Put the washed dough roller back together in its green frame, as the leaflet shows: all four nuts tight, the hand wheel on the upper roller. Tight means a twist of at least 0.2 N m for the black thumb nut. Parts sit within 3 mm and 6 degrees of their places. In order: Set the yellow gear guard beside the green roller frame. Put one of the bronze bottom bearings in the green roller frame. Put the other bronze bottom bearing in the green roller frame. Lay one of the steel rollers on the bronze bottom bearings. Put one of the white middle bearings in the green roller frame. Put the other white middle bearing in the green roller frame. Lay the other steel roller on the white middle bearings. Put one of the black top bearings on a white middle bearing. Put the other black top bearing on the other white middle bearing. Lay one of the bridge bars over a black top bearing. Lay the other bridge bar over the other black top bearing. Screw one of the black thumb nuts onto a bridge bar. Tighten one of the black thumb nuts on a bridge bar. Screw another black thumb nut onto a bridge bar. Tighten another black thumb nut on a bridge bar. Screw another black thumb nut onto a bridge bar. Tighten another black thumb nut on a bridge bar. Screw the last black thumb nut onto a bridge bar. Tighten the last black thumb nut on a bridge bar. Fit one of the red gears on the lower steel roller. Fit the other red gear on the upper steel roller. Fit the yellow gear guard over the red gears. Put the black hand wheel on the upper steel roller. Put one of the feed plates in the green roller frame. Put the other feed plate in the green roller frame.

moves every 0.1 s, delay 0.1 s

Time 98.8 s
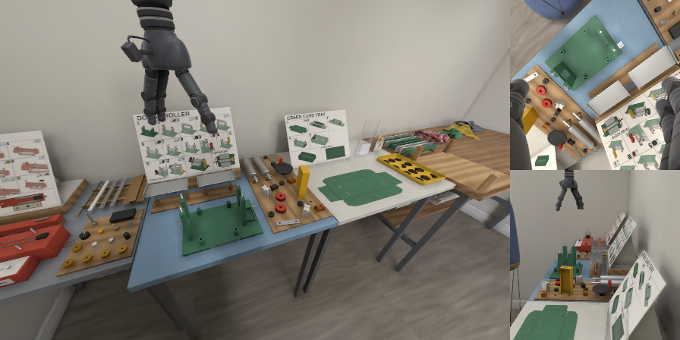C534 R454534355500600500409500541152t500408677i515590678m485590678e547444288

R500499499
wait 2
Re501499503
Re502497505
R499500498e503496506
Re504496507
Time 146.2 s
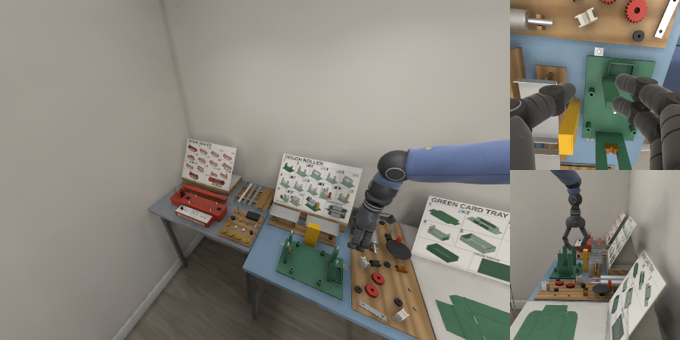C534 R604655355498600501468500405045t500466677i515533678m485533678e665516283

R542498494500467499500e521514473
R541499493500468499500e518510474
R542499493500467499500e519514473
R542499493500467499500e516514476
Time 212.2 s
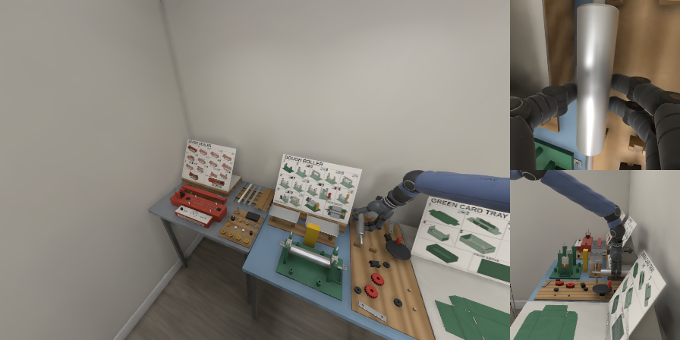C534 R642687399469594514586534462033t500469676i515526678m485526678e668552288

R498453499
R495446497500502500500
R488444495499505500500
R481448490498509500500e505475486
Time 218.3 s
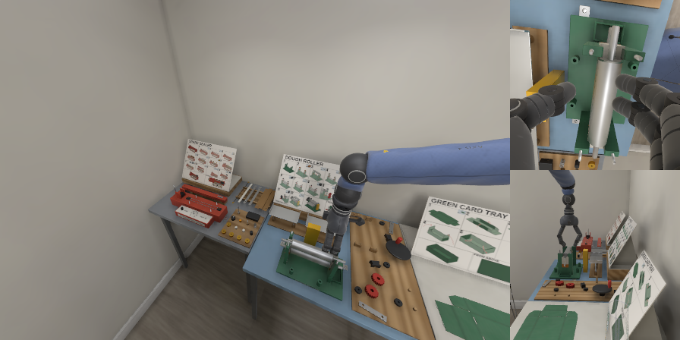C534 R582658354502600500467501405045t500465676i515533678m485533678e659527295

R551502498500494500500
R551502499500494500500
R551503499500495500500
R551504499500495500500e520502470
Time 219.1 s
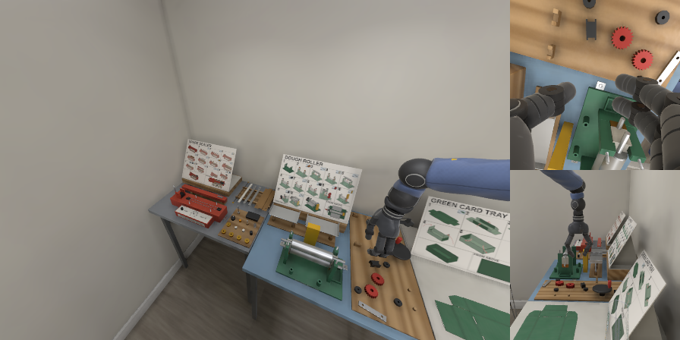C534 R624662353500600500483500401045t500465676i515533678m485533678e676529272

R536528500500496500500e508516491
R524535499e504518499
R515538499501499499500
R507533499501499499500
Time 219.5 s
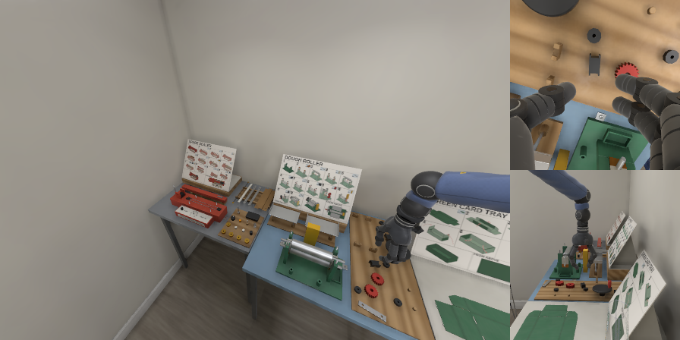C534 R638676353499600499488499401045t500465676i515533678m485533678e679535268

R502524499e503524501
R498512499e503518499
R498503499
hold
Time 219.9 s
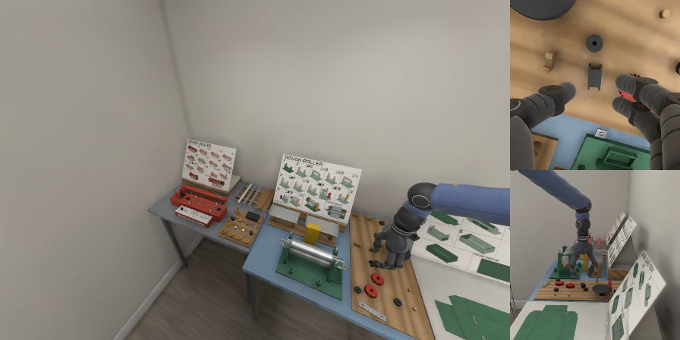C534 R640685353500600500489500401045t500465676i515533678m485533678e680543269

hold
hold
Rt500503500i500496500m500496500
Rt500504500i500495500m500495500
Rt500504500i500495500
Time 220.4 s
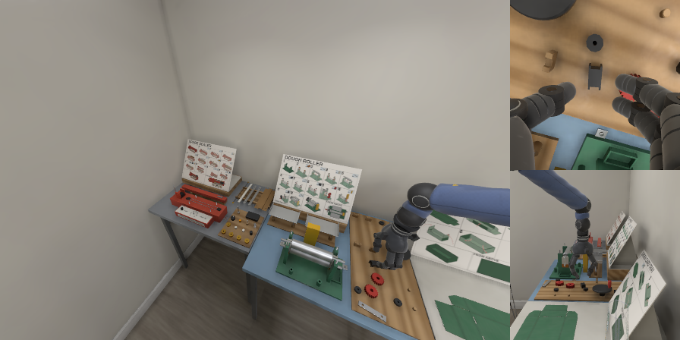C534 R640685353500600500489500401044t500466676i515533678m485532678e680543269

R499498499t500504500i500495500m500495500
Rt500501500i500500501m500501500
Rt500505499i500496499m500496499
Rt500502500i500498500m500498500
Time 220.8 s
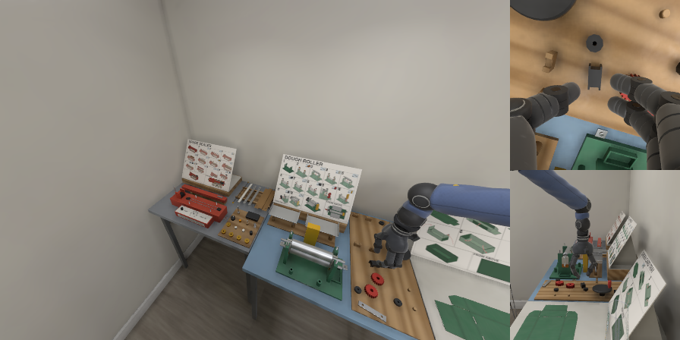C534 R640685353500600500489500401034t500471676i515528678m485528678e680543268

Rt500505499i500495498m500496499
R499500500t500500501i500500501m500500501
R498508500t500504499i500496499m500497499
R498516500t500499501i500502501m500501501
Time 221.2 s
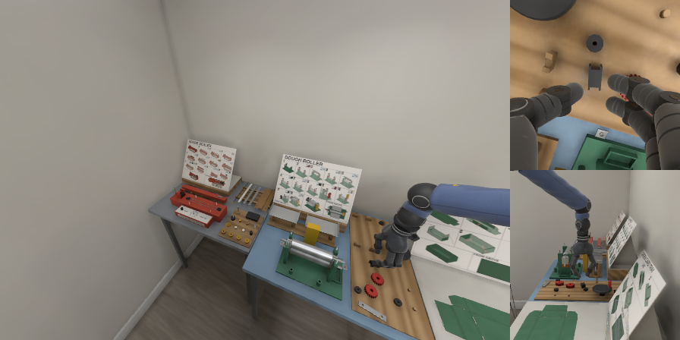C534 R640685353500600500489500401028t500474676i515524678m485525678e680544269

R498522499
R498523499e500524503
R499518500i500501500e502524499
R499512499t500499500
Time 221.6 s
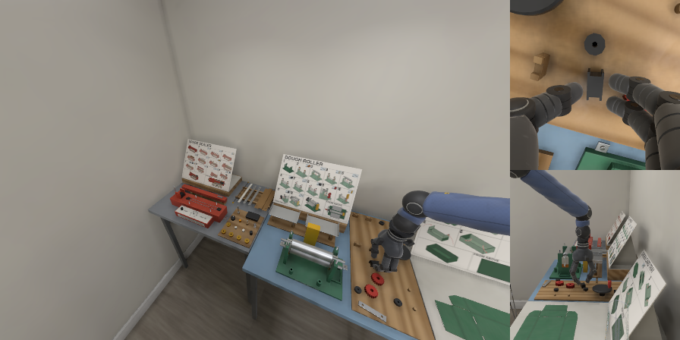C534 R639696353500600500489500401029t500474677i515526678m485526678e680552270

R499505499
Re501509498
hold
hold
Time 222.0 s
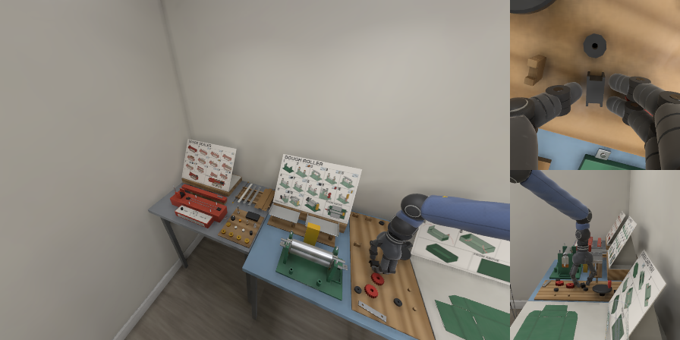C534 R639697353500600500489500401030t500473677i515526678m485526678e680555270

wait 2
Rt500505500i500495500m500494500
hold
Rt500505500i500495500m500494500
Rt500505500i500495500m500494500
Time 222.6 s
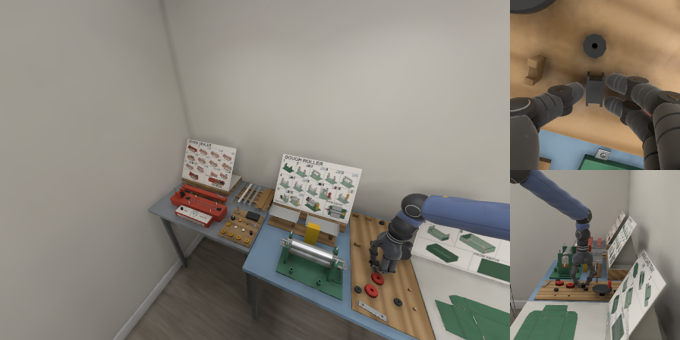C534 R640697353500600500489500401023t500476677i515522678m485522678e680555270

Rt500505500i500495500m500494500
Rt500501500i500499500m500498500
Rt500508497i500495498m500494497
Rt500515493i500489495m500488494
Rt500520491i500485494m500484493
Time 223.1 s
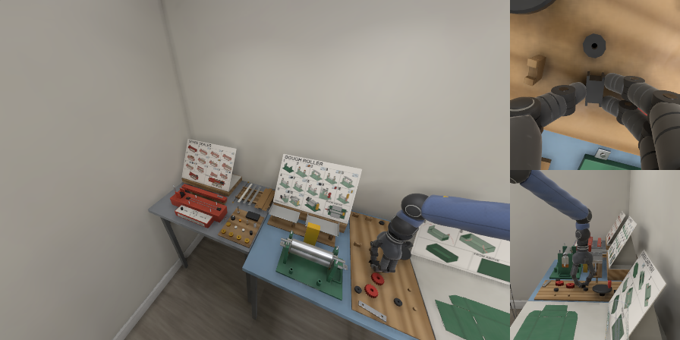C534 R640697353500600500489500401017t500479677i515519678m485518678e680555270

Rm500485494
hold
hold
Rm500484494
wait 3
R499494500
R498485500
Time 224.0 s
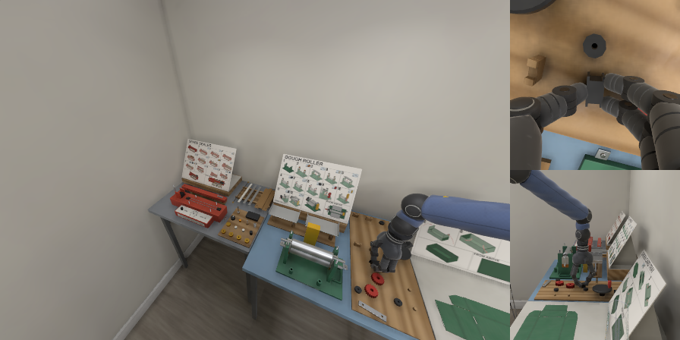C534 R640697353500600500489500401015t500480676i515519678m485518678e680554269

R498479500
R499477500
R499482500
hold
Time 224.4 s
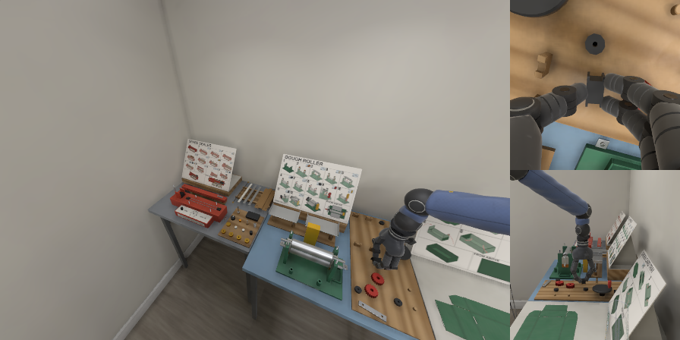C534 R640689353500600500489500401015t500480676i515519678m485518678e681550267

hold
hold
R498485499e500492499
R498470499e500484497
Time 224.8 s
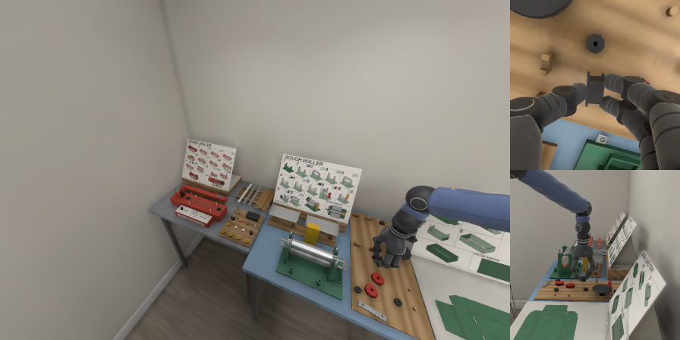C534 R640688353500600500489500401015t500480676i515519678m485518678e681550267

R495457500500499499500e501477494
R491452500500497500500e499477496
R482449502499494500500
R473454503499491500500
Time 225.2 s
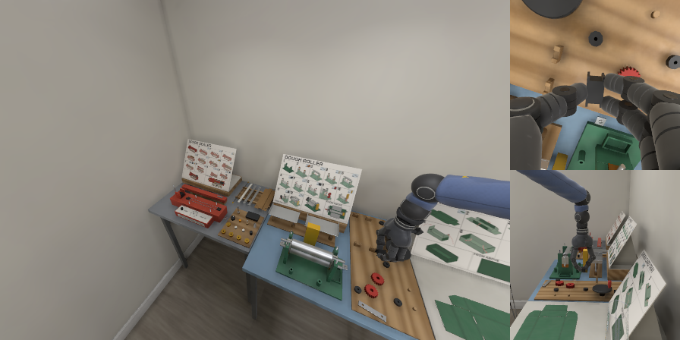C534 R638673353500600501491501400015t500481676i515519678m485518678e681541265

R462463505499486500500
R453473505499483500500e485483523
R448484506499481500500e482487529
R446491506499480500500e480491532
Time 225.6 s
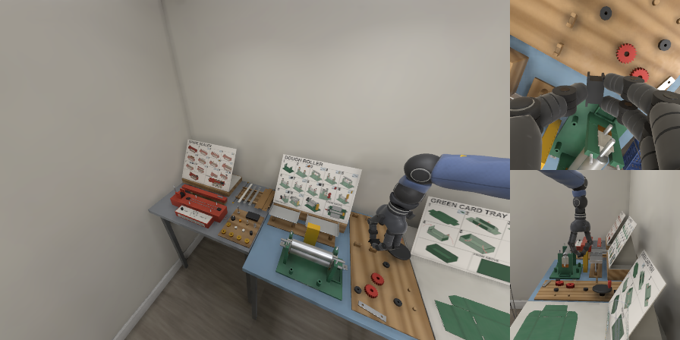C534 R623657355500600500510500400015t500481676i515519678m485518678e677532271

R445496505499480500500
R445498506500480500500
R445499505500480500500
R446499505499481500500e473497535
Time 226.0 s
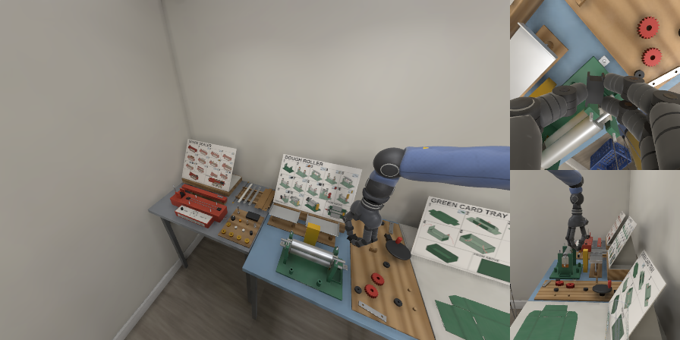C534 R600655358501600500539499408015t500481676i515519678m485518678e667528285

R444499506499480500500e470495536
R444499506500480500500e470498534
R445499505500480501500e469500532
R445498505500480501500e466499532
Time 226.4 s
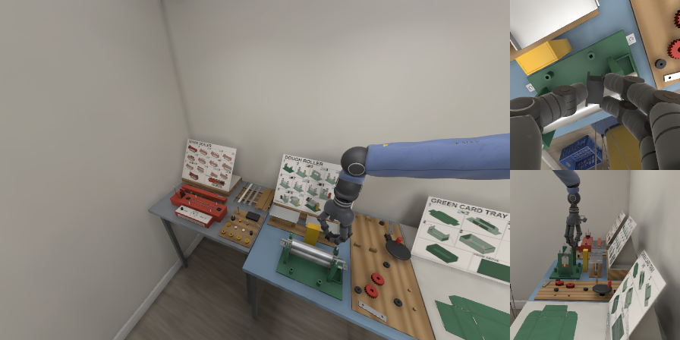C534 R577655360502600499564498423015t500481676i515519678m485518678e654526301

R445498506500480500500
R445499506500480500500
R447503505500481500500
R453506505500483500500
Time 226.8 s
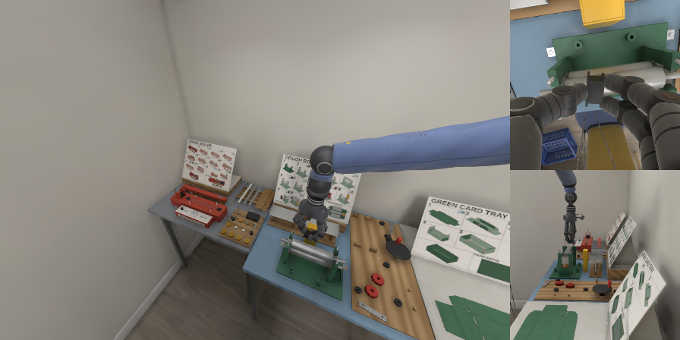C534 R554655362502600499584498446015t500481676i515519678m485518678e637525315

R468513503500489500500e477508518
R484517501501494501500e488511510
R495512499e499510503
hold
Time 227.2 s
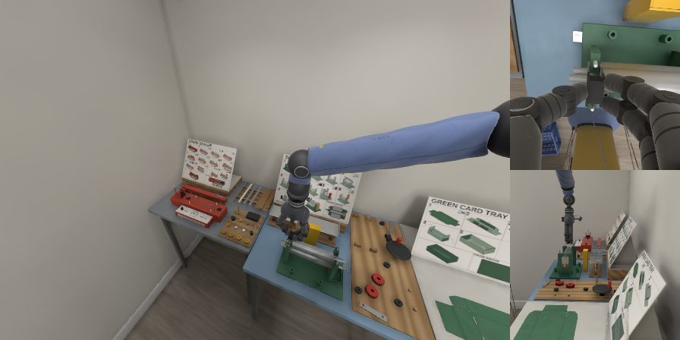C534 R540661364503600499593497462015t500481676i515519678m485518678e626528323

hold
hold
R498501499
R498504498500500499500
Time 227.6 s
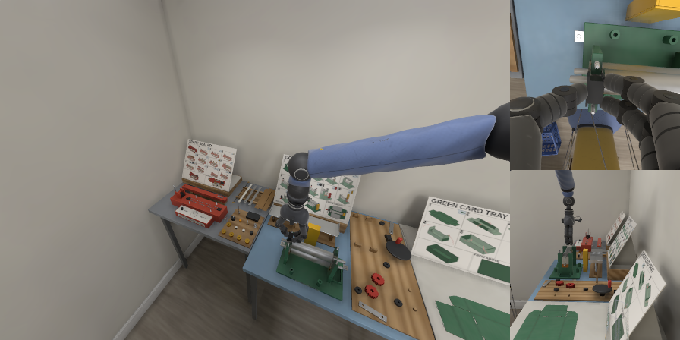C534 R540662364502600500593498462015t500481676i515519678m485518678e626529324

R499505498
R499504499
R499504499
R498504499
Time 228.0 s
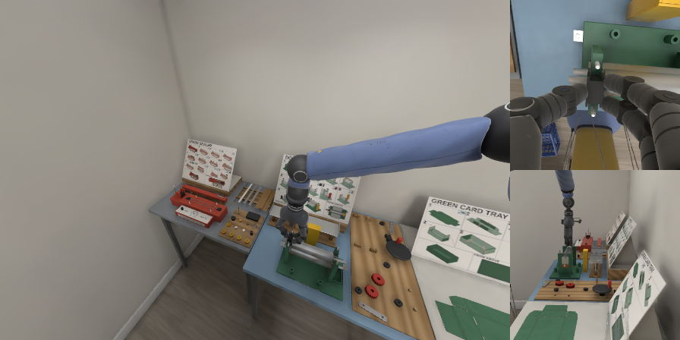C534 R540664363503600500593497462015t500481676i515519678m485518678e626530324

R498502499
hold
hold
R499501500
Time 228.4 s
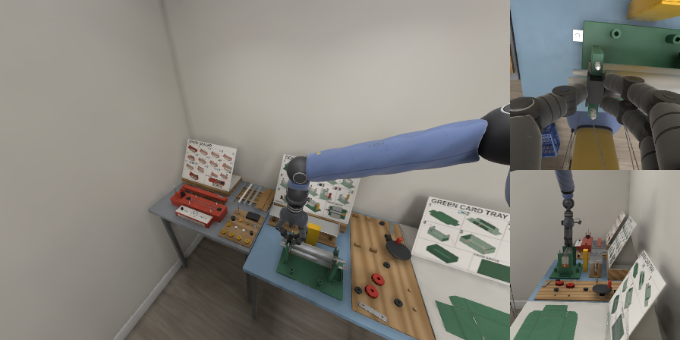C534 R540666363503600500593497462015t500481676i515519678m485518678e625531325

R499502500
hold
hold
Rt500509497i500492498m500492498
Rt500501500i500499500m500499500
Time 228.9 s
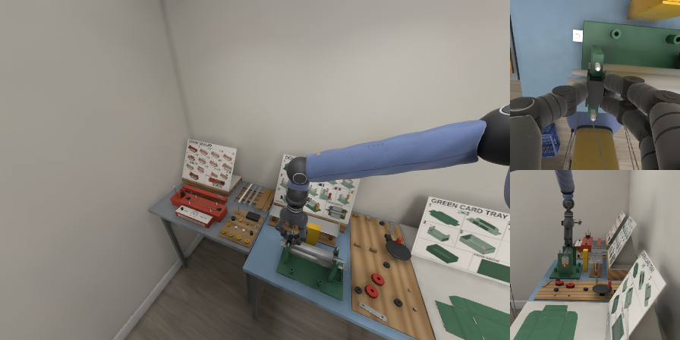C534 R540666363503600500593497462015t500480676i515519678m485518678e625531325

Rt500499500i500501500m500501500
Rt500498500i500503500m500503500
Rt500497499i500504500m500504500
Rt500495499i500506500m500507500
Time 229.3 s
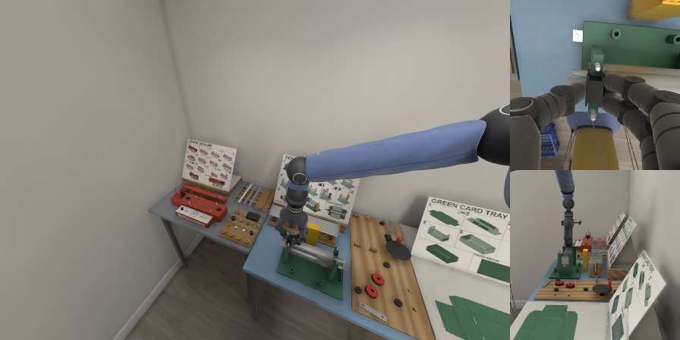C534 R540666363503600500593497462019t500478677i515520678m485519678e625531325

Rt500496500i500506500m500508500
Ri500506500m500507500
Rm500506501
hold
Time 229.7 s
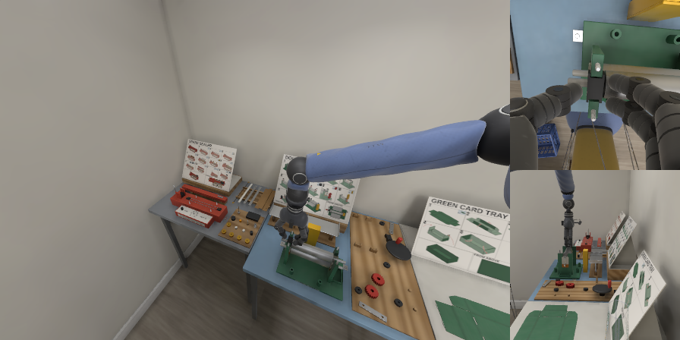C534 R540666363503600500593497462030t500473676i515526678m485525677e625532325

hold
Rm500502501
R499493499i500498500
R499481499
R508475501m500499500
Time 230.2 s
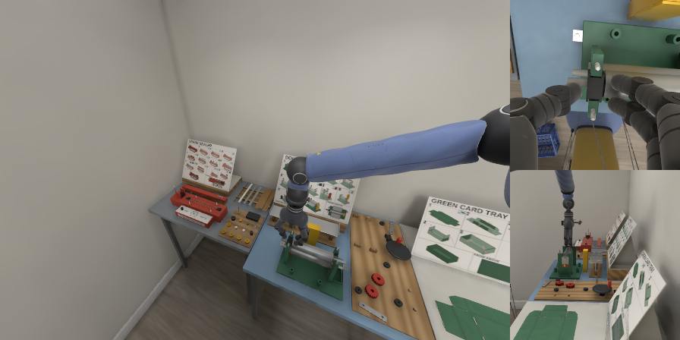C534 R540664363503600500593497462032t500473677i515527678m485528678e626529324

R523478504m500498500
R538488506500499500500m500497500
R546499507
R550504508500499500500e530501478
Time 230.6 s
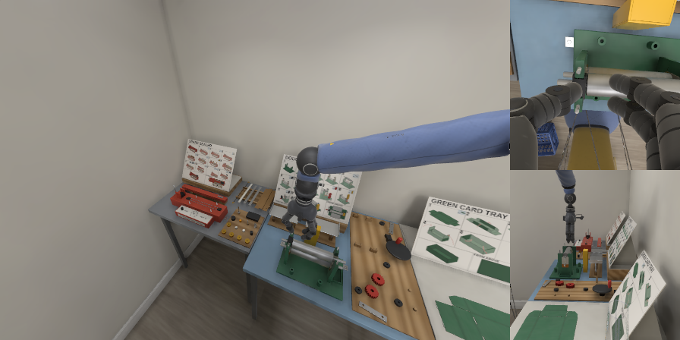C534 R549657365503600500593497463031t500473677i515526678m485527678e633525319

R550505508500499500500e528501478
R549505508500499500500e527503478
R549505508500499500500e526504478
R549505508500499500500
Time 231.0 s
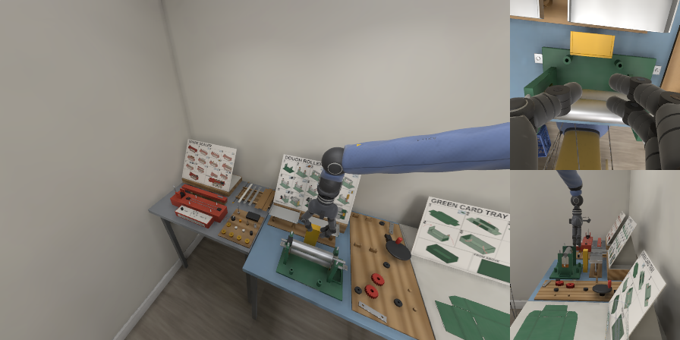C534 R571660369502600500593498464030t500473677i515526678m485525678e645526309

R549505507
R550506507501499499500
R550505508
R550505508500499500500
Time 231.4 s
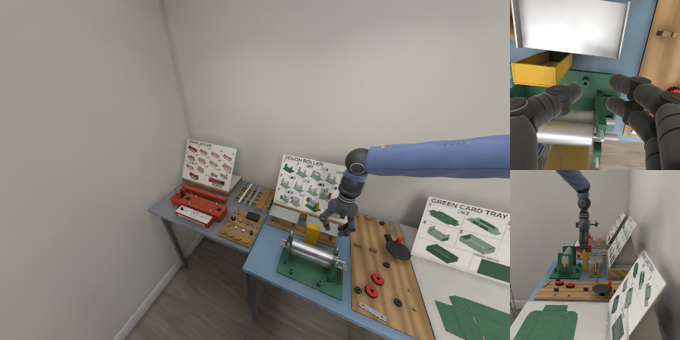C534 R593663372501600500594499466030t500473677i515526678m485525678e655527300

R549505508500499500500e514504485
R550505508e512502486
R550505508501499499500
R550505507500498499500
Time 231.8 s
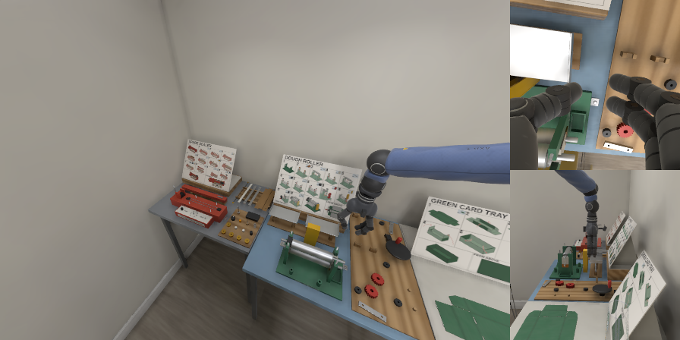C534 R615665376501600500594499467030t500473677i515526678m485525678e661528293

R550505507
R549505508501499500500e513520489
R549505508501499500500e513523489
R551506507
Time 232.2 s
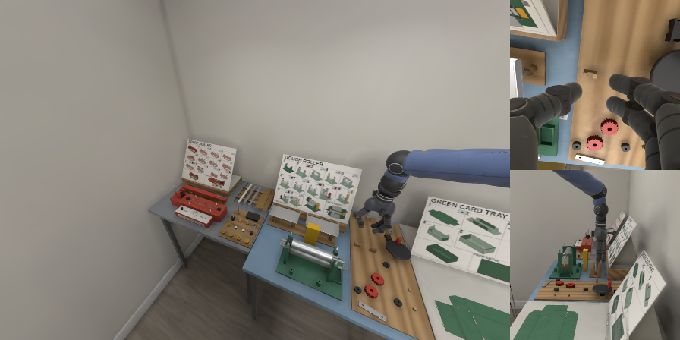C534 R640669380500600500595500469030t500473677i515526678m485525678e668535286

R549504508500499499500
R548504508
R548505508501499499500
R546512506501499499500
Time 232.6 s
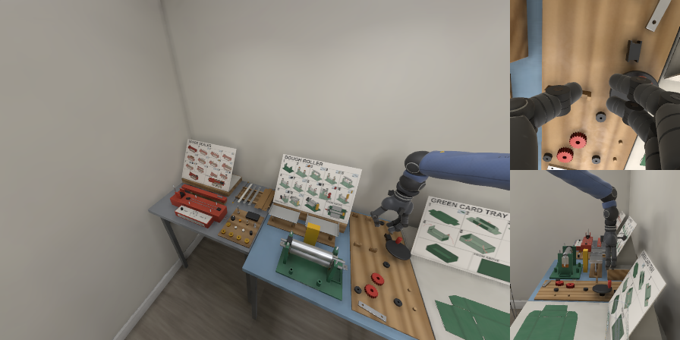C534 R659671384500600499596500470030t500473677i515526678m485525678e668537286

R538521505
R525526504
R511525501
R501517500501499499500
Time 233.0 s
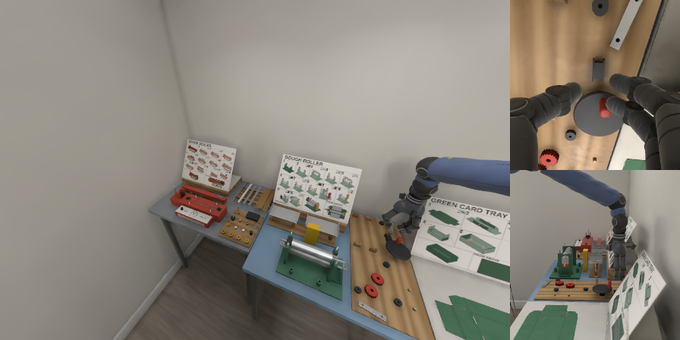C534 R676679387500600499596500471030t500473677i515526678m485525678e668544288

R498507499
hold
hold
hold
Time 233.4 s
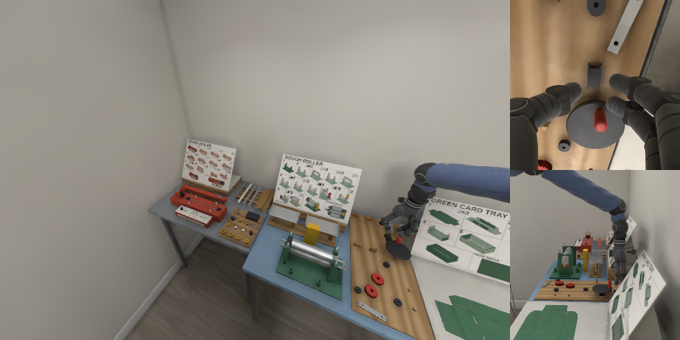C534 R677684387500600500596500472030t500473677i515526678m485525678e668547289

R498508500
R498517500500501500500
R498523499
R498522499
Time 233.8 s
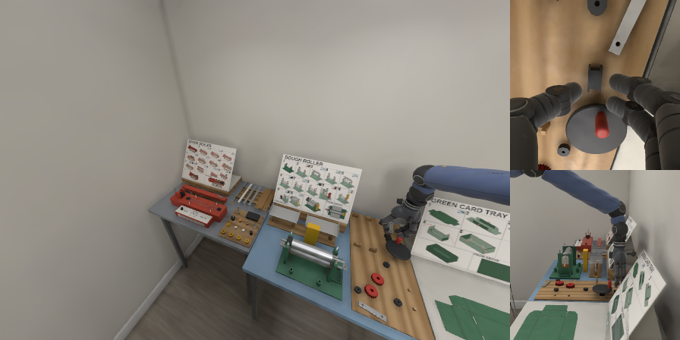C534 R677688387500600500596500472030t500473677i515526678m485525678e667549290

R499518499
R499512499
R499505499
hold
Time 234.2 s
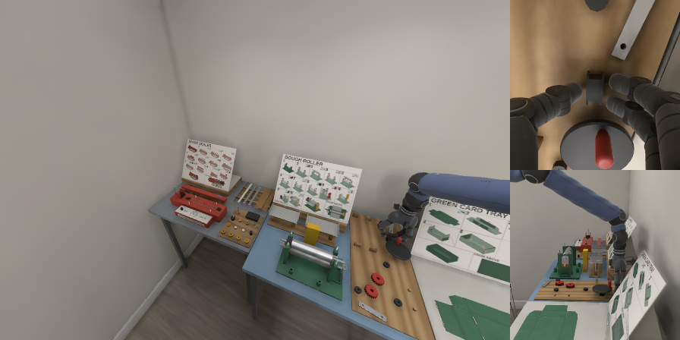C534 R677697387500600500596500471030t500473677i515526678m485525678e666555291

hold
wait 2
Rt500504500i500497500m500495500
Rt500505500i500496500
Rt500505500i500496500m500494500
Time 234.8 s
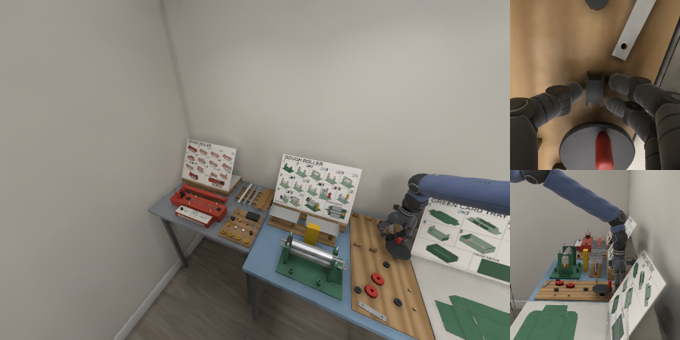C534 R677697387500600500596500471028t500474677i515525678m485524678e666555291

Rt500505500i500496500m500494500
Rt500505500i500496500m500494500
Rt500500499i500496500m500499499
Rt500504498i500498499m500496498
